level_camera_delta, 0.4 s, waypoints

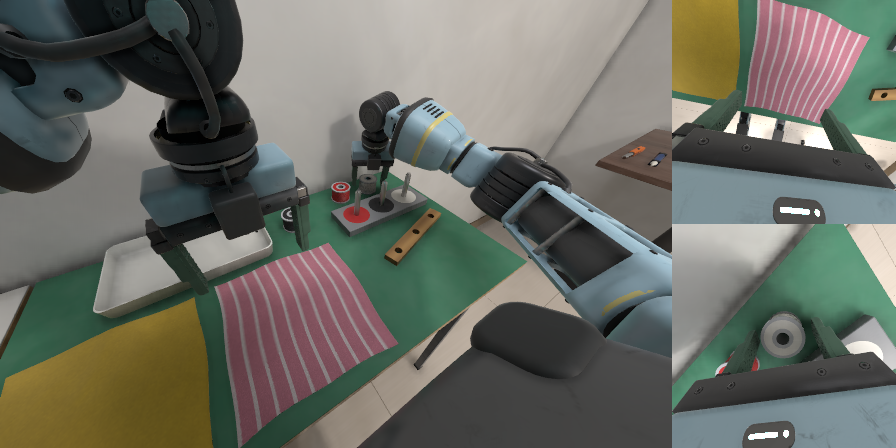R 97 355 588, -1 98 20, 100 1 0, 73. L -95 207 169, 0 100 0, 85 0 52, 110. Base. Camera 1146, 0 67 74, 100 0 0

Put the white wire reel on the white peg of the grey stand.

R499504500500500500469 L500500500 B500500500
